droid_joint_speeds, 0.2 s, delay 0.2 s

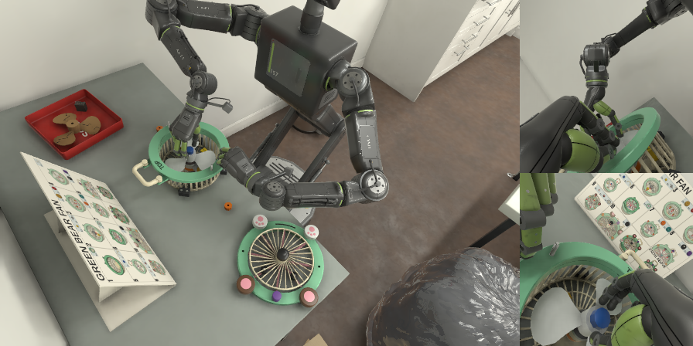R joints 105 33 -111 117 57 -64 82, 471 -66 98, -1 -2 -100, 97 22 -2, 36, tips 15 21 124, 24 72 125, 6 73 126, -10 41 64, -22 40 57. L joints 51 49 -58 96 145 -55 -82, 431 64 130, -5 -72 -69, 4 69 -72, 0, tips 14 -42 124, 23 -48 125, 6 -52 124, -10 -41 61, -22 -41 55. Torso joints 360. Base. Camera 921 536 962, -50 -35 -79, -68 72 12

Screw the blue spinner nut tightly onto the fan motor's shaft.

[-0.01, 0.14, -0.06, -0.34, 1.22, 0.69, -2.24, 0.63, 0.000, 0.000, 0.000, 0.000, 0.000, 0.000, 0.000, 0.000, 0.000, 0.000, 0.000, 0.000, 0.000, 0.000, 0.000, -0.03, -0.04, -0.01, -0.01, -0.03, 0.03, -0.02, 1.00, 0.000, 0.000, 0.000, 0.000, 0.000, 0.000, 0.000, 0.000, 0.000, 0.000, 0.000, 0.000, 0.000, 0.000, 0.000, 0.001, 0.000, 0.000, 0.00]
